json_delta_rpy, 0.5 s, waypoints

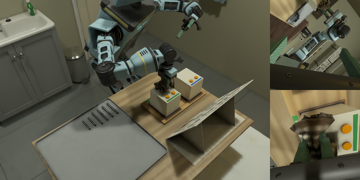R 482 -312 161, 0 -1 -100, 93 -36 0, 19. L 417 91 255, -4 -98 -20, 55 -19 81, 110. Base. Camera 840 -1192 1029, -38 61 -69, 86 50 -4

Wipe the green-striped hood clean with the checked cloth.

{"right": {"position": {"x": -8.3, "y": -42.5, "z": -1.1}, "rotation": {"roll": 0.3, "pitch": -0.2, "yaw": -0.1}, "grip": 0.10}, "left": {"position": {"x": 0.0, "y": -0.1, "z": 0.1}}, "base": {"forward": -0.1, "left": 0.1, "turn_left": 0.0}}
